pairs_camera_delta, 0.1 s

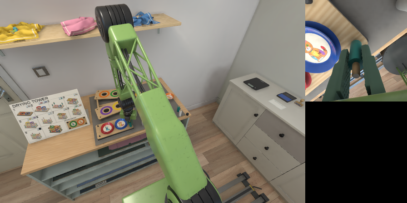R -170 173 1063, 0 72 70, 99 8 -8, 19. Base. Camera 921, 0 -72 -69

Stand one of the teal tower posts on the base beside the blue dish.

position x=+0 y=+8 z=+8 rotation rx=+0.1 ry=+0.0 rz=+0.0 grip=-10 | base forward=+0 left=+0 turn_left=+0.0
